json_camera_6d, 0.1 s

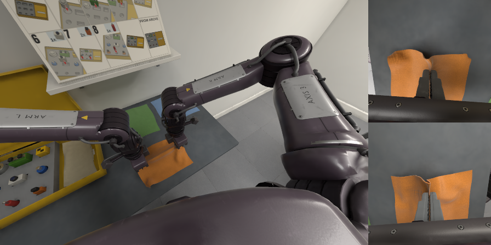R -33 110 596, 0 61 79, 52 67 -52, 2. L -181 182 541, 0 62 79, -52 -67 52, 2. Base. Head -15 52. Camera 597, 0 -61 -79
{"right": {"position": [-0.033, 0.110, 0.596], "rotation": [0.852, -0.412, 0.324, 0.524, 0.672, -0.523], "gripper": 0.002}, "left": {"position": [-0.181, 0.182, 0.541], "rotation": [-0.852, 0.411, -0.325, -0.524, -0.672, 0.523], "gripper": 0.002}, "base": [0.000, 0.000, 0.000], "head": [-0.263, 0.906]}

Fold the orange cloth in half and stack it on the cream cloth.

{"right": {"position": [-0.033, 0.109, 0.594], "rotation": [0.852, -0.412, 0.324, 0.524, 0.672, -0.523], "gripper": 0.005}, "left": {"position": [-0.182, 0.181, 0.539], "rotation": [-0.852, 0.411, -0.325, -0.524, -0.672, 0.523], "gripper": 0.005}, "base": [0.000, 0.000, 0.000], "head": [-0.261, 0.907]}
